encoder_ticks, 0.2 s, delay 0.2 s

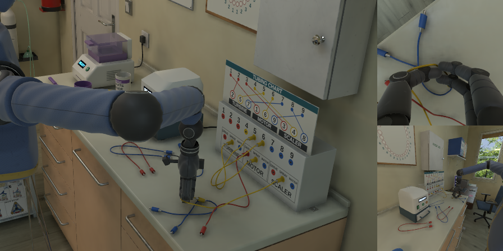R joints 118 60 -126 122 -73 5 82, 619 -391 933, 0 1 -100, 40 92 1, 0, tips 0 -8 159, 15 5 161, -15 2 159. Torso joints 685. Base. Camera 79 -1747 1909, 33 84 -44, 94 -34 5
3390,2728,610,3435,1222,2111,2984,0,0,-8,159,15,5,161,-15,2,159,685,0,0,2048

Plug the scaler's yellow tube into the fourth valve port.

3399,2710,626,3440,1205,2125,2995,0,0,4,151,15,-6,154,-15,-6,155,685,0,0,2048
